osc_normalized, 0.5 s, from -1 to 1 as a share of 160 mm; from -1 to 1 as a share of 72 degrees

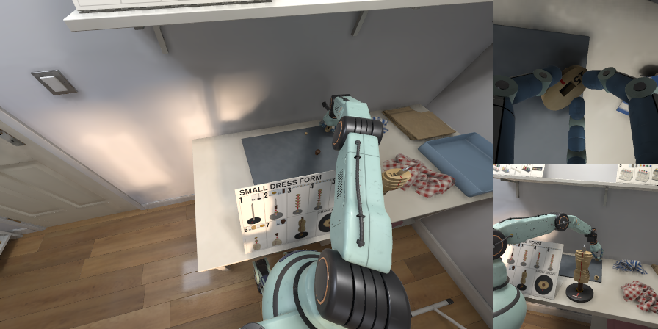R 656 -453 49, 30 -37 -88, -40 -89 24, 28, tips 0 -25 147, 14 8 144, -20 13 147. Base. Camera 43 194 725, 55 -13 -82, -22 -97 0

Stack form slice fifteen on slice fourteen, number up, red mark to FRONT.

[-0.496, 0.096, 0.479, -0.001, 0.002, 0.358, 0.82, 0.000, 0.000, 0.000, 0.000, 0.000, 0.000, 0.000, 0.000, 0.000, 0.000, 0.000, 0.000]
